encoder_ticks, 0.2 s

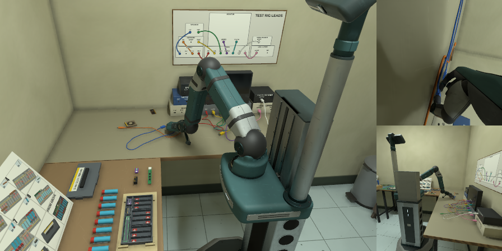R joints 65 49 116 -50 -67, 291 -561 824, -24 -80 -56, 95 -31 3, 4, tips 18 33 106, 20 59 108, 7 44 65. Torso joints 606. Base. Camera 380 765 1633, -10 -85 -51, -99 11 2
2791,2606,3371,1479,1288,4,18,33,106,20,59,108,7,44,65,606,0,0,2048

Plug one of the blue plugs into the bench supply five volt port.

2788,2573,3382,1502,1288,0,20,49,98,22,43,98,7,44,64,606,0,0,2048
